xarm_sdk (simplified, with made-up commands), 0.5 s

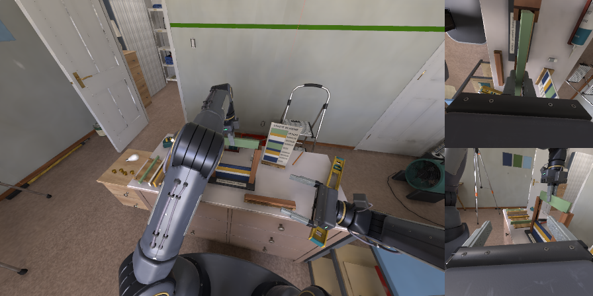R 338 -143 311, 29 95 -7, 94 -28 18, 110. L 571 75 295, 0 -23 -97, 100 0 0, 11. Base. Camera 54 16 739, 72 15 -68, 20 -98 0
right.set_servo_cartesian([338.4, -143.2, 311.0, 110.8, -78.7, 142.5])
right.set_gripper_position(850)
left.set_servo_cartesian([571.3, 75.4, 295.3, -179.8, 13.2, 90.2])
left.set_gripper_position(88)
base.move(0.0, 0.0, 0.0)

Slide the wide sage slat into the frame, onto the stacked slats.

right.set_servo_cartesian([338.4, -143.1, 311.0, 110.9, -78.7, 142.5])
left.set_servo_cartesian([571.5, 75.1, 287.8, -179.7, 13.3, 90.3])
left.set_gripper_position(3)
